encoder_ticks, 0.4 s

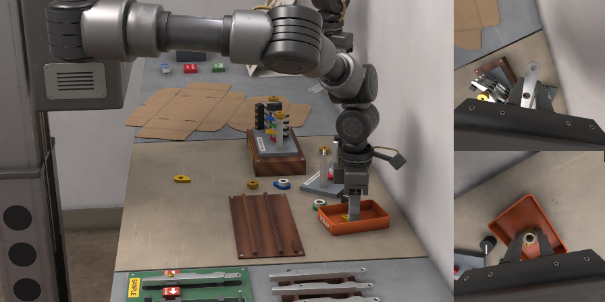R joints 90 15 -126 73 -55 10 -19, 596 -200 18, 1 0 -100, -17 -98 0, 30. L joints 110 18 -128 79 -63 25 25, 615 231 187, 0 0 -100, 81 -58 0, 23. Torso joints 757. Base. Camera 264 -1599 730, 5 93 -37, 100 -6 -2
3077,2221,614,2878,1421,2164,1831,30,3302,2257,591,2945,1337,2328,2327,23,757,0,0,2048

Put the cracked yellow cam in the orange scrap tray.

3077,2222,614,2880,1421,2163,1832,45,3302,2257,591,2945,1337,2329,2327,13,757,0,0,2048
